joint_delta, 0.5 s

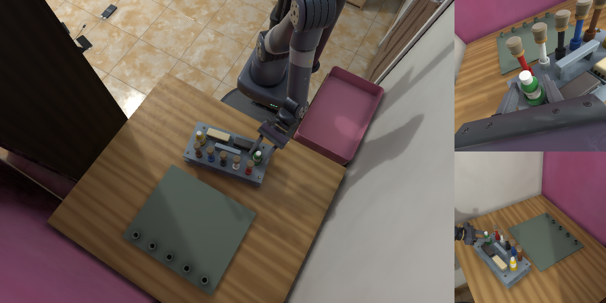R joints -39 32 125 -111 48 -26, 457 125 118, 83 -22 -50, -25 -97 1, 46. Torso joints 472. Base. Camera 824 168 1116, -31 -14 -94, -44 90 1

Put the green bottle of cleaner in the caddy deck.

R481336507662475287500 B500500500
